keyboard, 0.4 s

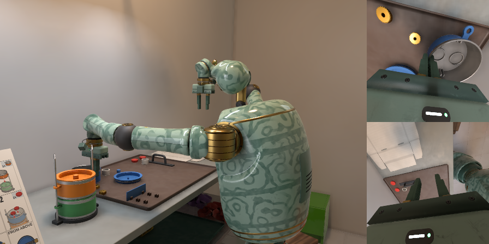R 107 154 1655, 1 100 0, 87 -1 -50, 36. L -368 407 1281, -1 100 -1, -85 0 53, 3. Base. Camera 462, 0 14 99, 100 -1 0

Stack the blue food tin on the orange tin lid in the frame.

L> d1 r36 s7 q1 x3
